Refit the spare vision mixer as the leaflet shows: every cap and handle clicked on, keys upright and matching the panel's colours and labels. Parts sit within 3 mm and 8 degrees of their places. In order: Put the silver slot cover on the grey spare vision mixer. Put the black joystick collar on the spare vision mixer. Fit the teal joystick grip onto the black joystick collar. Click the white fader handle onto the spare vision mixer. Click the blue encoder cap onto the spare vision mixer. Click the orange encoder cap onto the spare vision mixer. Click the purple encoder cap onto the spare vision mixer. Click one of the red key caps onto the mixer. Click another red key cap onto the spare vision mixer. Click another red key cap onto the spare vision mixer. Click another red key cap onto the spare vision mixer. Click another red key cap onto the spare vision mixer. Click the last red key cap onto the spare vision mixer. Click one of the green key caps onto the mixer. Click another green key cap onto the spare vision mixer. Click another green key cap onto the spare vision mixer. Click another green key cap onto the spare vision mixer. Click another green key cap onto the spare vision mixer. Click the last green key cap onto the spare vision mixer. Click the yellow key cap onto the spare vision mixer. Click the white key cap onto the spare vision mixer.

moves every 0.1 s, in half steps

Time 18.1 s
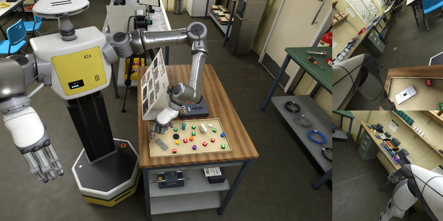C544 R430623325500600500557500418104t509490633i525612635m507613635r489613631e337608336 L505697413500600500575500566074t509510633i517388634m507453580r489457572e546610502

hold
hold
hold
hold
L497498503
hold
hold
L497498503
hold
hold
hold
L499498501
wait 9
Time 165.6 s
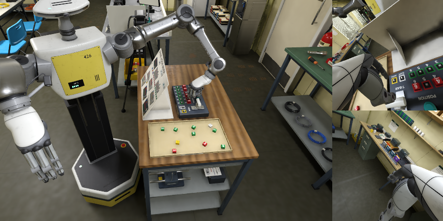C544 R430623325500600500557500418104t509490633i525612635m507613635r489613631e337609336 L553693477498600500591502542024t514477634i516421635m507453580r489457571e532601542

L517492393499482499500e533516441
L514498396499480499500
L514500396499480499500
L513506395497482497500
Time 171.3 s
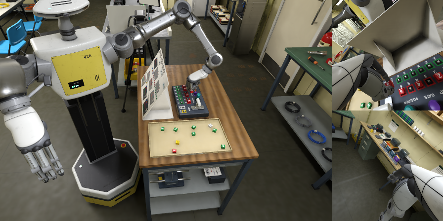C544 R430623325500600500557500418104t509490633i525612635m507613635r489613631e337609336 L549694497497600498596503527004t516463634i517434635m507451568r489453560e526597550

L480536598503518503500t505465483
L484544584501516501500t505465483
L486550569500514500500t505465483
L489550548500510500500t505465483
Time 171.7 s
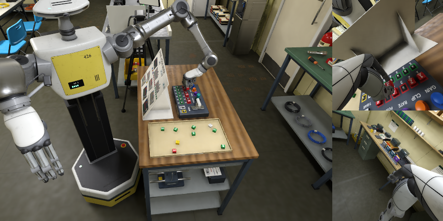C544 R430623325500600500557500418104t509490633i525612635m507613635r489613631e337609336 L546703515496600499599504516004t516463634i517434635m507451568r489453560e524597552

L493542528t504465483
L496530514t504465483
L497518505t504465483
L496508501t504465483
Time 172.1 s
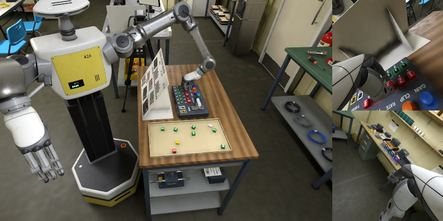C544 R430623325500600500557500418104t509490633i525612635m507613635r489613631e337609336 L546711519495600499599505514004t516463634i517434635m507451568r489453560e526599550

Lt504465483
L497498500500502500500t504465483
Lt504465483
Lt504465483
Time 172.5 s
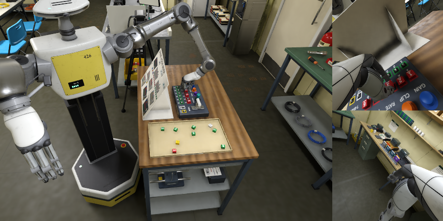C544 R430623325500600500557500418104t509490633i525612635m507613635r489613631e337609336 L545711519495600499599505513004t516463634i517434635m507451568r489453560e527600550

Lt504465483
L499500501501500499500t504465483
L499502501503500497500t504465483
L499504501t504465483
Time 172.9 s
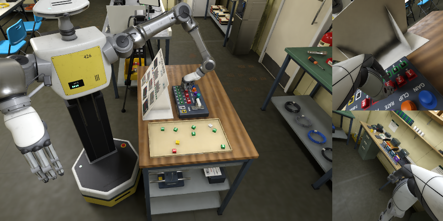C544 R430623325500600500557500418104t509490633i525612635m507613635r489613631e337609336 L546712519496600500599504513004t516463634i517434635m507451568r489453560e527600550

L497506500t504465483
L497508500t504465483
L497512500t504465483
L497516500t504465483
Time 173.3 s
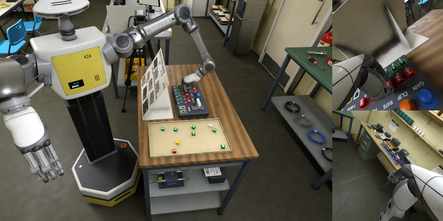C544 R430623325500600500557500418104t509490633i525612635m507613635r489613631e337609336 L546714519496600501599504513004t516463634i517434635m507451568r489453560e528601549

L499514501t504465483
L499512501t504465483
Lt504466484
L499506501t504466484
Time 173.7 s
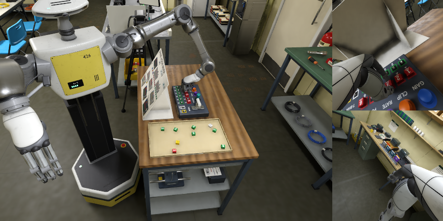C544 R429623325500600500557500418104t509490633i525612635m507613635r489613631e337609336 L546714519497600501599503513004t516463634i517433635m507451568r489453560e528601548

L499500501t504465483
L499494501t504465483
L499488501t504465483
L499492501t504466484
